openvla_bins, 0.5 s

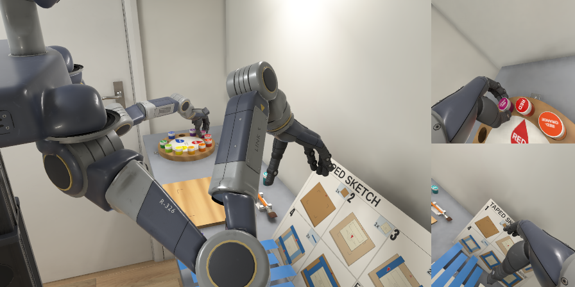R 162 61 748, 2 91 41, 90 -20 39, 96, tips 15 -12 123, 21 106 124, 4 106 125, -13 107 122, -28 104 102. L -59 -49 1626, 10 83 55, -45 53 -71, 24, tips 14 -27 124, 24 -65 125, 6 -66 125, -10 -43 56, -22 -42 51. Base. Camera 673, -2 -91 -41

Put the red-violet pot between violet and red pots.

128 128 128 128 128 128 255 128 128 128 128 128 128 128 128 128 128 128 128 128 128 128 132 113 114 127 126 128 99 128 140 130 128 119 129 128 119 129 128 128 129 128 129 130 128 128 128
